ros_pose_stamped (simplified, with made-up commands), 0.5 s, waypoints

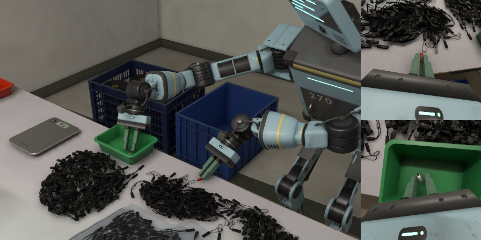R 719 -474 23, 47 21 -86, 41 -91 1, 21. L 657 -175 15, 78 -17 -61, -20 -98 1, 8. Camera 1502 514 865, -63 -59 -51, -68 73 -1
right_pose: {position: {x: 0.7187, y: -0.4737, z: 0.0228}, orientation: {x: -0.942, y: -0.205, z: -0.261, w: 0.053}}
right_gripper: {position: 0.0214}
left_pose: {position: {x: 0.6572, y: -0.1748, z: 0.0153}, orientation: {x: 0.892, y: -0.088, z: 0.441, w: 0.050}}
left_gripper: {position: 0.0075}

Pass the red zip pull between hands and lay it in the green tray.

right_pose: {position: {x: 0.7173, y: -0.4740, z: 0.0438}, orientation: {x: -0.942, y: -0.205, z: -0.261, w: 0.053}}
left_pose: {position: {x: 0.6569, y: -0.1746, z: 0.0243}, orientation: {x: 0.892, y: -0.088, z: 0.441, w: 0.050}}
left_gripper: {position: 0.0047}
